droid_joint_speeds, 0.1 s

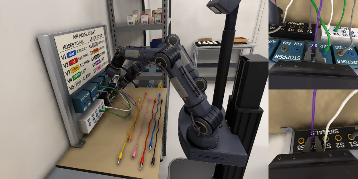R joints -8 32 3 96 -71 24 62, 630 -163 935, 69 0 -72, 0 100 0, 12. L joints -35 42 -4 60 -35 61 40, 629 -6 1067, 56 0 -83, -1 100 0, 12. Torso joints 430. Base. Camera 213 873 1441, 24 -88 -42, -97 -23 -7

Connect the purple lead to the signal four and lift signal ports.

[0.00, 0.00, 0.00, 0.00, 0.00, 0.00, 0.00, 1.00, 0.00, 0.00, 0.00, -0.01, 0.00, 0.01, -0.01, 1.00, 0.000, 0.000, 0.000, 0.00]
